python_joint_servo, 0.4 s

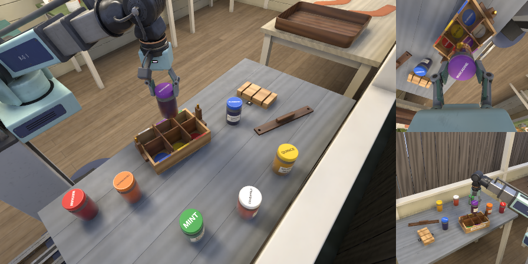R joints 64 109 70 70 0 -109 80, 298 -510 237, 0 0 -100, -58 81 0, 55. Torso joints 601. Base. Camera 10 -925 621, 46 46 -76, 66 -75 -6
arm.servo_j([1.119, 1.901, 0.070, 0.070, 0.001, -1.898, 1.405])
arm.gripper.move(0.055)
torso.move(0.601)
base.move(0.000, 0.000, 0.000)

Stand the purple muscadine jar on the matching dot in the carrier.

arm.servo_j([1.104, 1.908, 0.056, 0.056, -0.002, -1.909, 1.448])
arm.gripper.move(0.046)
